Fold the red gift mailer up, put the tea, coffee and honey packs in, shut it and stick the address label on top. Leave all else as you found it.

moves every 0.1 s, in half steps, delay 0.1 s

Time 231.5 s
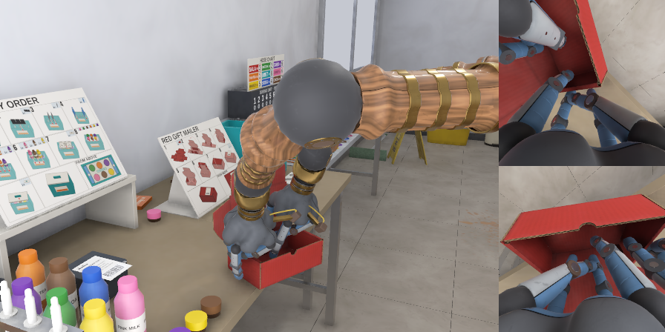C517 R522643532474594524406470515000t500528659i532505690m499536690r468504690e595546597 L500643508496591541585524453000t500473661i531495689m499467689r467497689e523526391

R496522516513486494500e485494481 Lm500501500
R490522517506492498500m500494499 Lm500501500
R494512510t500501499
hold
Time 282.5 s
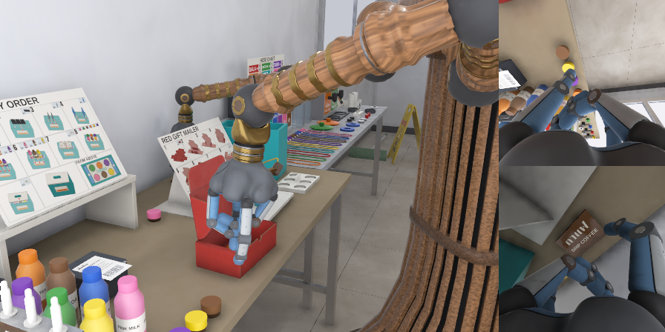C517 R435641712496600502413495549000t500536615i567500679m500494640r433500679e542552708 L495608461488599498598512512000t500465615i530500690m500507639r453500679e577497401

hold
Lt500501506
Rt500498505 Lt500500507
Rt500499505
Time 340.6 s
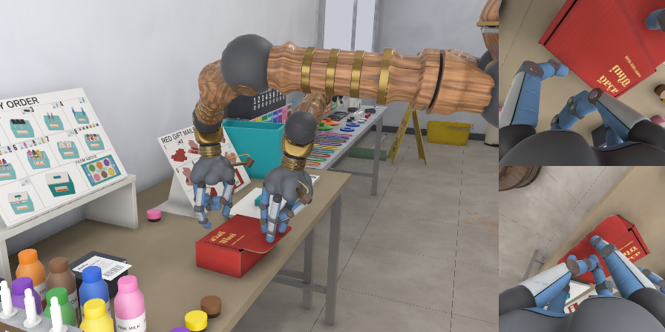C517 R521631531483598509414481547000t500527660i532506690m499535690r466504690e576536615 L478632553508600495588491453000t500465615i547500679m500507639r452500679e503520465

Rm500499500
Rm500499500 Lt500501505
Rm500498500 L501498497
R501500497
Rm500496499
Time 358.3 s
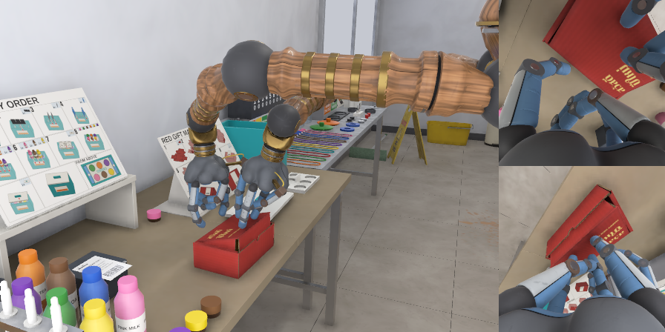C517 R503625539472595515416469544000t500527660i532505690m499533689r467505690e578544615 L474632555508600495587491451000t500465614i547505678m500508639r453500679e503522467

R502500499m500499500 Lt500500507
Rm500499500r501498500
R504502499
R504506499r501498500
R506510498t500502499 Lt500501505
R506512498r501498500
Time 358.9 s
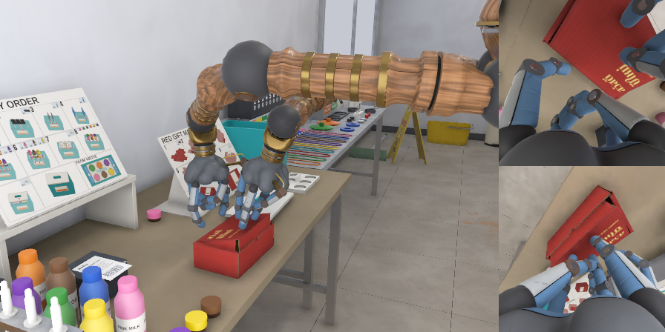C517 R503627539472595515416469544000t500527660i532505690m499535690r468504690e578545615 L474632555508600495587491451000t500465615i547505678m500507639r453500679e503523467

R506510498
R504510499t500501499 Lt500501506
R503510497r500498500
R505510496 Lt500500507
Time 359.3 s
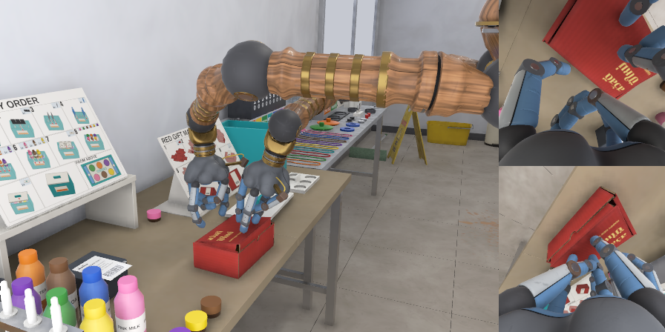C517 R504629539473595515416469544000t500528660i532505690m499535690r469504690e578547615 L474632555508600495587491451000t500465614i547505678m500508639r453500679e503522467

R504510499e500502500
R504510499
R504510499
R504510499t500501500 Lt500501505
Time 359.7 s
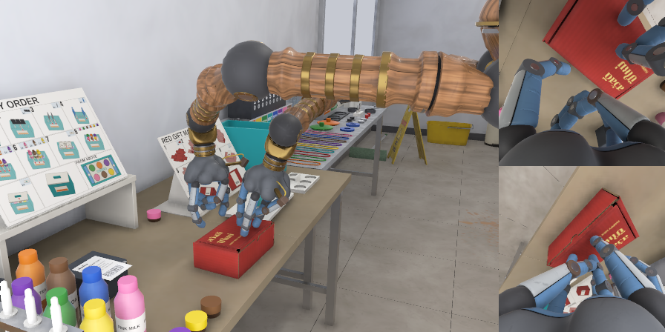C517 R504632538472595515416469544000t500527660i532505690m499535690r469503690e578547615 L474632555508600495587491451000t500465615i547505678m500507639r453500679e503523467

R504510499t500501499r499498500
R504510499t500501499
R504508499r498498500 Lt500501506
Rt500503498
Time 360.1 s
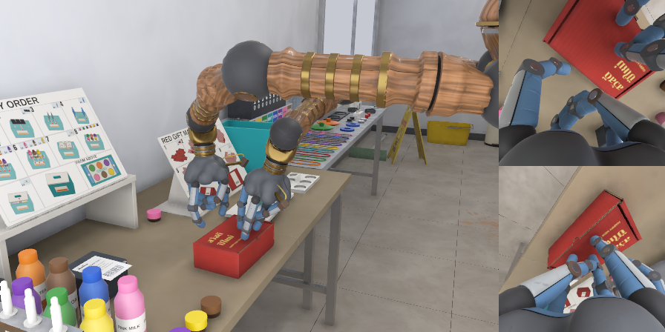C517 R504634538472595515416469544000t500528660i532505690m499535690r469503689e578548615 L474632555508600495587491451000t500465614i547505678m500508639r453500679e503523467

Lt500500507
hold
Rm500498500r499499500
R504488500r500499500 L492476484505494502500
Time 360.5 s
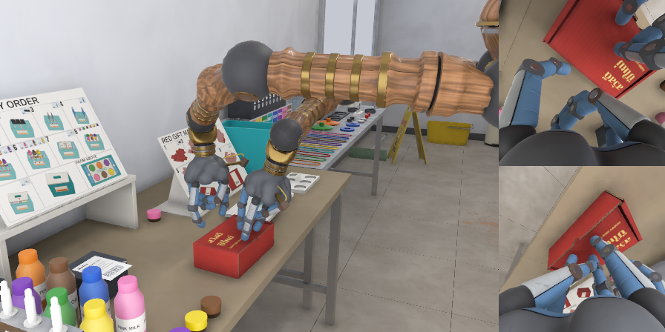C517 R504634538472595515416469544000t500529660i532505690m499536690r469503689e578548615 L474632555508600495587491451000t500465615i547505678m500507639r453500679e503523467

R508466503t500501499m500498500 L472444461510486505500t500501505e487462445
R511454513499498498500r499500501 L457432433513480506500e485452411
R517458528500494494500r500501501 L457446416517478506500e486458396
R519468544499490492500m500496499r500501500 L459466409519474505500t500501506e492468383
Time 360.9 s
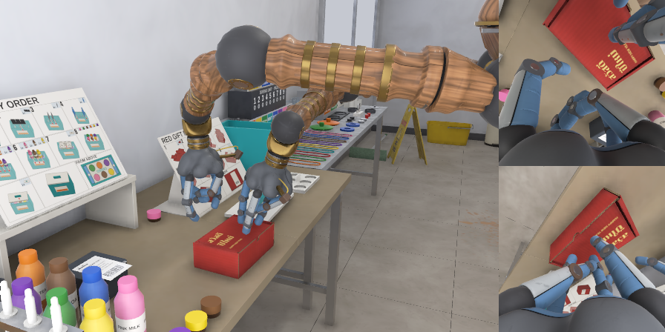C517 R506627540473595514415470543000t500529660i532505690m499538691r467502690e580544619 L468622545504600504592498460000t500465615i547505678m500507639r453500679e500512448

R520474552499488492500 L459474409519472505500e497478386
R522478558498486490500 L464482417520472507500t500500507e502484394
R523480555498486490500t500501499m500498499 L473490431521472509500e507486407
R523480555498486490500m500498500 L481494441520470507500
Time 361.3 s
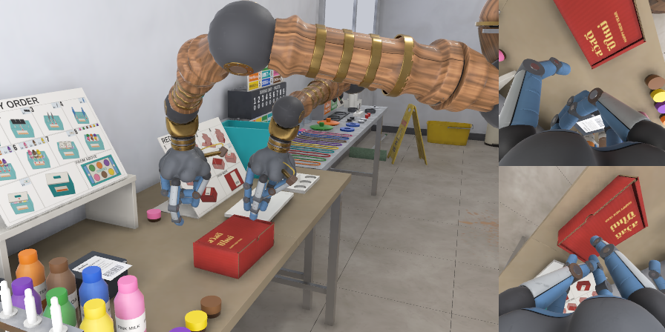C517 R511622552479597511409476535000t500529660i532505690m499536690r468503689e589539628 L459618527496598519598508481000t500465615i547505678m500508639r453500679e501505423

R522480556498486490500m500499500e536480531 L486498447520470507500
R517480556498486488500 L488502451521470509500t500501505
R510480550498486488500m500497499 L488502453521470509500
R501482540496484489500 L488500453521470509500e515498443
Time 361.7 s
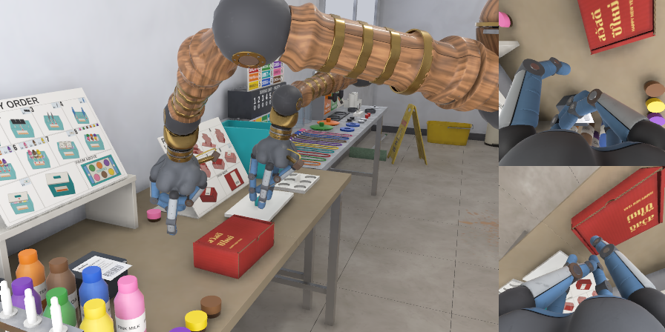C517 R515618563485599507404484525000t500528660i532505690m499537691r468503689e597535634 L455617516484594531599515505000t500465615i547505678m500507639r453500679e505502408

R490488530495482487500 L488500453521470509500t500501506e515518432
R479490519495482487500 L487502454521472509500
R471492509494484490500 L487502454520472507500t500500507
R470494505494484490500 L488502453520470507500
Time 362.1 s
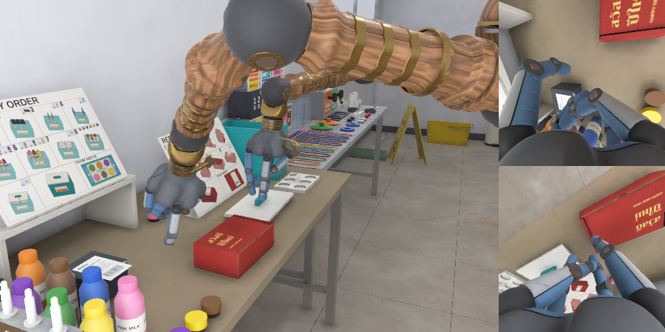C517 R512615569494600501401494512000t500529660i532505690m499536690r468503689e596535634 L451618506470587540594519529000t500465614i547505678m500508639r453500679e509504393

R470494505494484490500 L490502452521470509500
R467492504494484490500 L489502455523470508500
R467494504494484490500t500502499e465504471 L489500455521470509500t500501505
R467494504492482490500e462500468 L487500456521470511500
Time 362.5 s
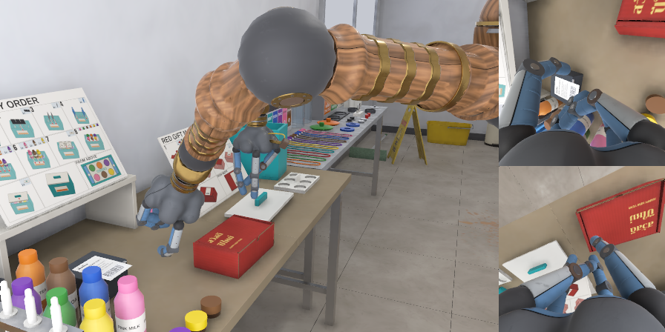C517 R504614570502600496400502500000t500529660i532505690m499536690r468503689e589535628 L447618496456578545583517552000t500465615i547505678m500507639r453500679e515519376

R468494506492482490500 L488502457521470511500
R468494506494484490500 L489508461521470509500t500501506e544618447
R468496506494484490500 L493516466521470509500e545624461
R468494506494484490500 L496528474521468509500t500500507e548638475
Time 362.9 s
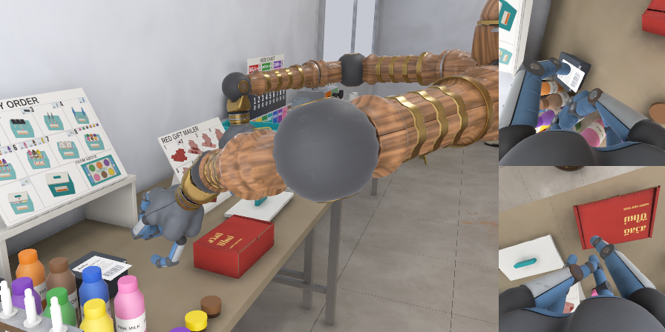C517 R497613570512599491401511487000t500529659i532505690m499537690r468503689e582536621 L444619487441568544568512572000t500465614i547505678m500508639r453500679e526543363

R468494506494484490500 L499538481521468511500e552650491
R470494505495484491500 L501542487519472510500
R474496504495486493500 L502540489516474509500
R482496503496490495500 L502530493512480508500t500501505
